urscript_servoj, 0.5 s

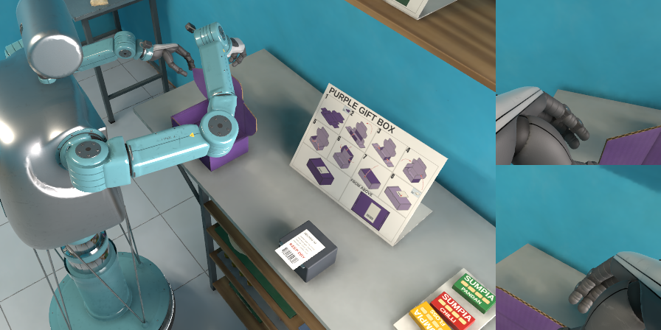R joints 90 13 -67 85 56 -78 68, 576 43 1106, -4 34 -94, 99 10 -1, 31, tips 15 24 125, 21 70 125, 4 69 126. L joints 16 46 -13 121 32 -54 84, 534 245 971, 39 -66 -64, -86 -51 0, 27, tips 15 -25 124, 22 -67 126, 4 -68 126. Torso joints 313. Base. Camera -55 -1107 2091, 35 57 -74, 85 -53 -1
servoj([1.5767, 0.2268, -1.1644, 1.4861, 0.9843, -1.3606, 1.1920]) # right
rq_move(173) # right
set_thumb([0.015, 0.024, 0.125]) # right
set_index([0.021, 0.070, 0.125]) # right
set_middle([0.004, 0.069, 0.126]) # right
servoj([0.2873, 0.8036, -0.2342, 2.1080, 0.5537, -0.9434, 1.4726]) # left
rq_move(183) # left
set_thumb([0.015, -0.025, 0.124]) # left
set_index([0.022, -0.067, 0.126]) # left
set_middle([0.004, -0.068, 0.126]) # left
set_torso([0.313])
set_base([0.000, 0.000, 0.0000])

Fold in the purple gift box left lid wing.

servoj([1.4598, 0.2523, -1.2129, 1.5427, 0.8777, -1.2932, 1.2414]) # right
rq_move(208) # right
set_thumb([0.016, 0.029, 0.124]) # right
set_index([0.021, 0.065, 0.125]) # right
set_middle([0.004, 0.064, 0.125]) # right
servoj([0.3798, 0.6670, -0.3262, 2.0987, 0.4191, -1.0442, 1.5058]) # left
rq_move(226) # left
set_thumb([0.015, -0.031, 0.124]) # left
set_index([0.021, -0.061, 0.125]) # left
set_middle([0.004, -0.063, 0.125]) # left
